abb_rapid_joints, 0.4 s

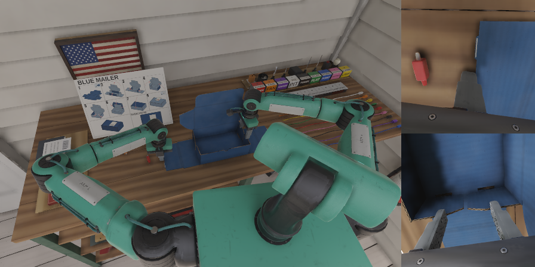R joints 90 35 -96 101 87 -85 -33, 584 -140 85, 3 -2 -100, 99 15 2, 62. L joints 83 55 -99 112 81 -79 58, 522 275 12, -1 2 -100, 0 -100 -2, 0. Torso joints 633. Base. Camera -65 179 893, 63 -10 -77, -13 -99 2
T_ROB_R: MoveAbsJ [90.1,35.3,-95.9,101.0,87.1,-84.6,-32.6], vmax, fine, tool0;
T_ROB_R: g_MoveTo 62.2;
T_ROB_L: MoveAbsJ [83.1,54.9,-98.8,111.6,80.5,-79.3,58.2], vmax, fine, tool0;
T_ROB_L: g_MoveTo 0.0;
Set_torso [632.7];
Set_base [0.0,0.0,0.0];

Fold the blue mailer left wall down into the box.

T_ROB_R: MoveAbsJ [88.6,35.5,-96.9,101.4,85.6,-82.9,-32.2], vmax, fine, tool0;
T_ROB_R: g_MoveTo 64.1;
T_ROB_L: MoveAbsJ [82.9,56.6,-98.7,115.7,74.5,-76.8,61.3], vmax, fine, tool0;
Set_torso [631.0];
Set_base [0.1,-0.1,0.0];
